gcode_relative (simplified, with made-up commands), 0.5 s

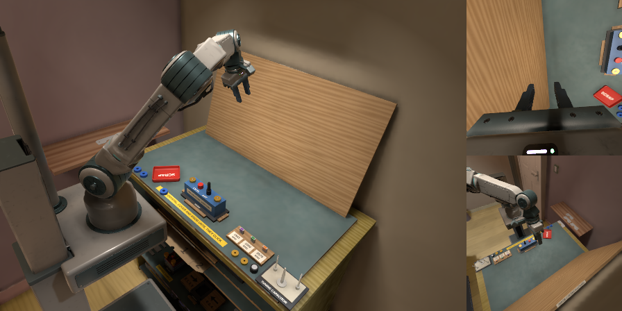R 614 18 1243, 41 -2 -91, -91 -3 -41, 38. Base. Camera -179 -739 1700, 59 58 -56, 73 -68 7

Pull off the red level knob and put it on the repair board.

G91 G1 X23.7 Y24.7 Z-60.5 A-6.2 B-4.5 C0.9 S38.2
